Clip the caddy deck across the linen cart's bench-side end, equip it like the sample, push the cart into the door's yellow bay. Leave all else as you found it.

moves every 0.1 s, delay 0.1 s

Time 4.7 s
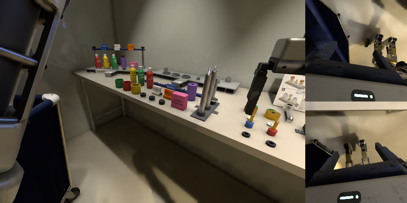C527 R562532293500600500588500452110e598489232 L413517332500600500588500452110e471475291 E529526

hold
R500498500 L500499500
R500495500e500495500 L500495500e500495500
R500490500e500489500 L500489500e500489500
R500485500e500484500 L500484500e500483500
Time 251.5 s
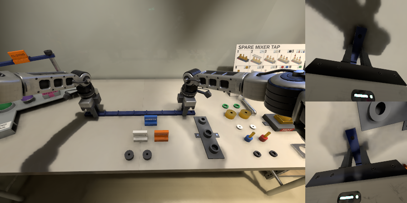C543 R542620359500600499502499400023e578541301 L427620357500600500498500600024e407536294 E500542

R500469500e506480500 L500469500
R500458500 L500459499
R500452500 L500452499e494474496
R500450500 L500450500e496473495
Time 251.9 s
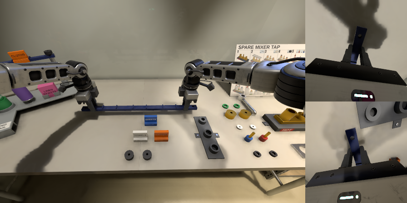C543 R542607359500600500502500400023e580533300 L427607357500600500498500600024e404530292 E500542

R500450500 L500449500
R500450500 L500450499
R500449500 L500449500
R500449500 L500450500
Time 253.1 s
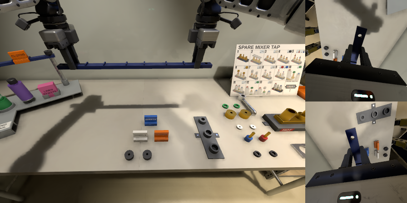C542 R542552359500600499502499400023e578508298 L427552357500600500498500600024e406506288 E500542

hold
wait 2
B500500502
B500500506
B500500511
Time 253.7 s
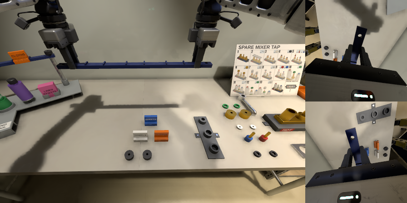C542 R542552359500600500502500400023e578508298 L427552357500600500498500600024e406506288 E500542

B500500517
B500500521
R499499500 B500500525
B500500530
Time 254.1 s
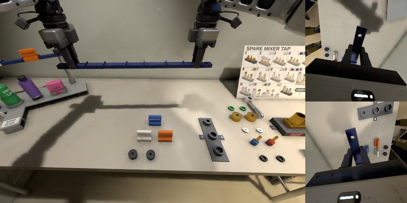C542 R542552359500600500502500400023e578508298 L427552357500600500498500600024e405506287 E500542

R499499500 B500500535
L499500499 B500500539
B500500543
R499500500 B500500547
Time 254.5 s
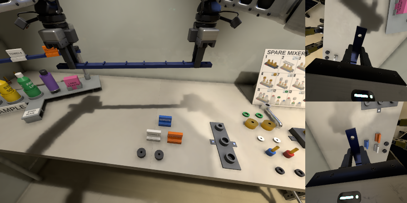C543 R542552359500600500502500400023e578508298 L427552356500600500498500600024e405506288 E500542

L500499500 B500500550
B500500554
B500500558
R499499500 B500500562
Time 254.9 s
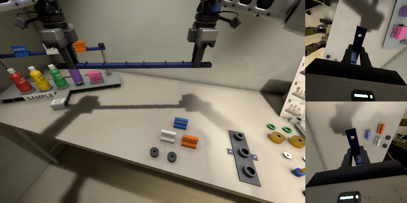C543 R542552359500600500502500400023e578508298 L427552356500600500498500600024e405506288 E500542

B500500565
L500500499 B500500568
B500500570
B500500573
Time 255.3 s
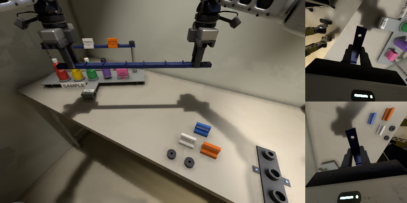C543 R542552359500600499502500400023e578508298 L427552356500600500498500600024e405506288 E500542

B500500575
B500500577
B500500579
B500500581
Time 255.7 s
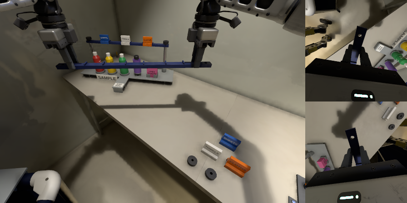C543 R542552359500600500502500400023e578508298 L427552356500600500498500600024e405506288 E500542

B500500583
L500499499 B500500584
B500500584
B500500585
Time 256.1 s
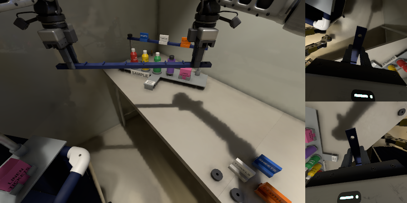C543 R541552359500600499502499400023e578508298 L427552356500600500498500600024e405506288 E500542

B500500586
B500500586
B500500585
B500500584
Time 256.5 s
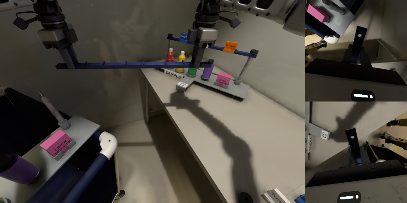C543 R541552359500600499502499400023e578508298 L427552356500600500498500600024e405506288 E500542

B500500584
B500500583
B500500582
B500500580
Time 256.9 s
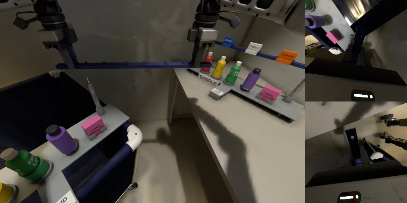C543 R541552359500600499502499400023e578508298 L427552356500600500498500600024e405506288 E500542

B500500578
B500500577
B500500575
B500500572
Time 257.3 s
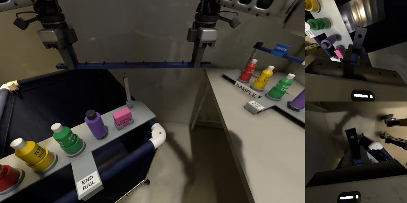C543 R541552359500600500502500400023e578508298 L427552356500600500498500600024e405506288 E500542

B500500569
B500500566
L501500500 B500500563
B500500560
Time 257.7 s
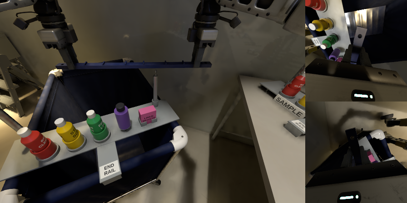C543 R541552359500600500502500400023e578508298 L427552356500600500498500600024e405506288 E500542

B500500557
R500500500500501500500 L501499500 B500500553
B500500549
B500500545
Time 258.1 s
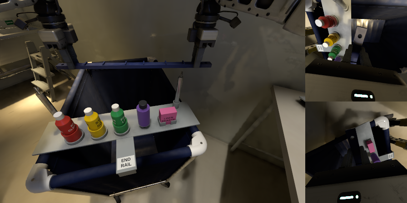C543 R542552359500600500502500400023e578508298 L427552356500600500498500600024e405506288 E500542

B500500541
B500500536
B500500532
R501499500 B500500528
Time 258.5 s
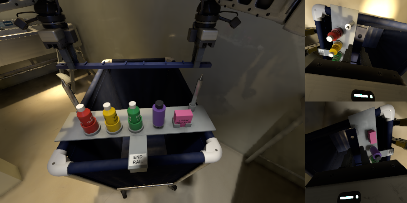C542 R542552359500600500502500400023e578508298 L427552356500600500498500600024e405506288 E500542

B500500524
L501499500 B500500519
B500500514
R501500499 L502500501 B500500509
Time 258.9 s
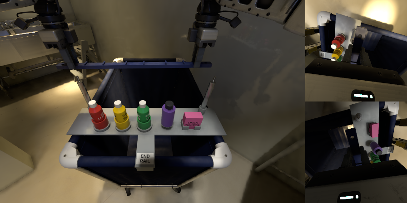C542 R542552359500600500502500400023e578508298 L427552356500600500498500600024e405506288 E500542

B500500504
R500500500500501500500
hold
hold
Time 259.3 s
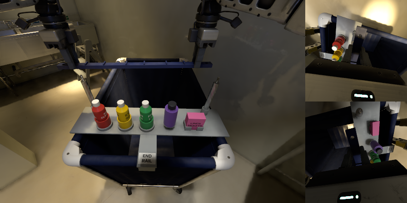C542 R542552359500600500502500400023e578508297 L427552357500600500498500600024e406506288 E500542

R501500499
R504500498 L504500499500501500500
R509499495500502500500 L509499498
R518499490 L518499497500502500500
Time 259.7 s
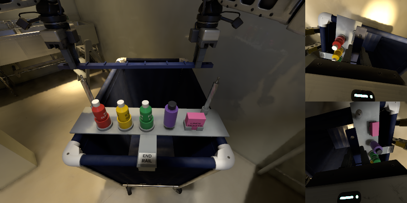C543 R543552358500600499501499400023e579508297 L428552357500600500499500600024e406506288 E500542

R525501486500503500500 L525500496500503500500
R524505486500503500500 L525504496500503500500
R519509489500503500500 L520508496
R510510495 L510510498
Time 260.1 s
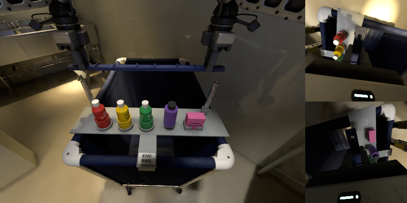C542 R553553353500600500498500400023e590509293 L438553355500600500502500600024e408506290 E500542

R503509499 L503509500
R500505500 L500506500
hold
L500499499500500500500
